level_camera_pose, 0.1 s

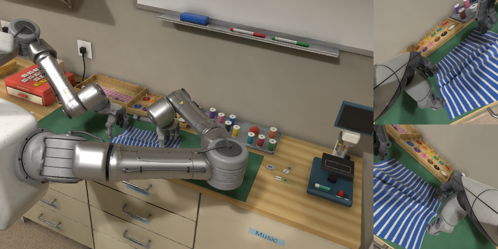R -26 797 1039, 0 100 0, 29 0 96, 69, tips 11 7 134, 25 92 135, 6 93 135, -12 93 131. L -218 796 1100, 0 100 0, -42 0 -91, 67, tips 12 -9 134, 25 -92 135, 6 -93 136, -12 -95 131. Base. Camera 851, 4 56 83, 100 -7 0
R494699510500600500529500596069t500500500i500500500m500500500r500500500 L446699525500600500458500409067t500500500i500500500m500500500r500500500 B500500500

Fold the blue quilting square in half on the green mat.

R494700510500600500528500596051t502510500i500489500m500489500r500489500 L445700525500600500460500408048t502489500i500511500m500511499r500511500
